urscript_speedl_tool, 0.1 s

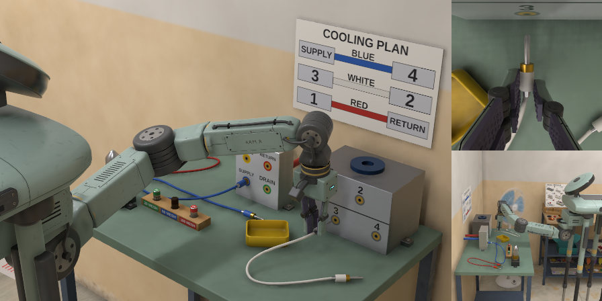R 204 859 1444, 7 99 8, 75 0 -66, 14. Base. Camera 917, 0 42 91, 100 0 0

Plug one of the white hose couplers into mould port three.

speedl(in_tool([0.000, 0.000, 0.000, 0.00, 0.00, 0.00]), a=5)
rq_move(255)
set_base([0.000, 0.000, 0.00])
